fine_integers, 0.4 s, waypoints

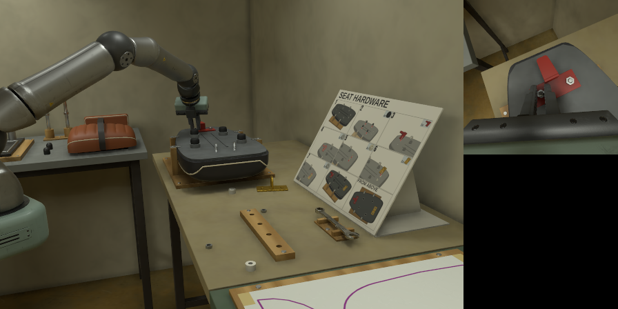R 806 154 120, 40 32 -86, 62 -78 0, 12. Base. Camera -273 -1050 418, 70 67 -25, 68 -73 -4
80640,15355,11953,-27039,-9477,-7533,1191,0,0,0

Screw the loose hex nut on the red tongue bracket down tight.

80757,15276,11956,-29177,-4727,-8050,0,9,-7,0
